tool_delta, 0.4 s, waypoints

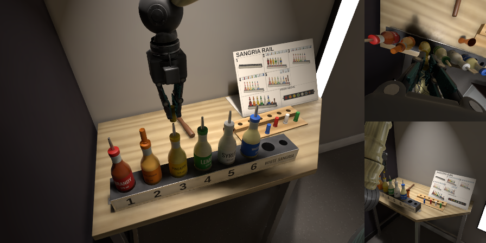R -47 314 464, 0 100 0, 96 0 27, 11. Camera 623, -4 61 79, 100 6 0

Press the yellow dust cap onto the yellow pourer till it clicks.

R496499528501500500489
